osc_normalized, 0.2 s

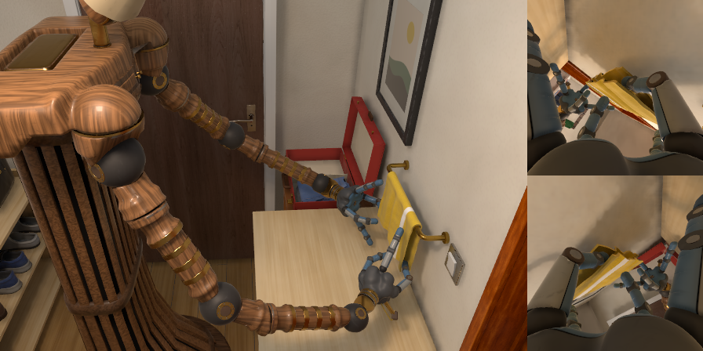R 865 -92 229, 65 76 0, -76 65 0, 39, tips 0 -30 179, 144 0 160, 0 30 179, -146 0 158. L 866 127 236, 63 -77 1, 77 63 0, 40, tips 0 30 179, 146 0 158, 0 -30 179, -146 0 157. Base. Camera 381 -1128 1341, 4 81 -58, 100 -5 -1

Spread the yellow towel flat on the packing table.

[-0.001, 0.021, 0.004, 0.000, 0.000, 0.000, 0.59, 0.000, 0.000, 0.000, 0.000, 0.000, 0.000, 0.000, 0.000, 0.000, 0.000, 0.000, 0.000, -0.001, -0.022, 0.003, 0.000, 0.000, 0.000, 0.59, 0.000, 0.000, 0.000, 0.000, 0.000, 0.000, 0.000, 0.000, 0.000, 0.000, 0.000, 0.000, 0.000, 0.000, 0.000]
